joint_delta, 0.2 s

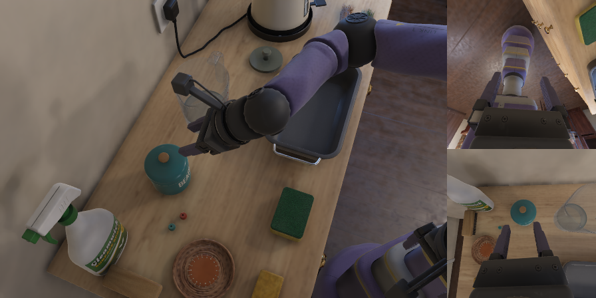R joints 54 60 -47 97 30 -81 -114, 458 -360 198, 56 -45 -70, -62 -78 1, 40. L joints 81 14 -79 124 86 -103 109, 226 -20 192, 0 0 -100, 0 -100 0, 68. Torso joints 443. Camera 512 -16 755, -15 -47 -87, -92 39 -5

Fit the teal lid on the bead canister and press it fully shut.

done
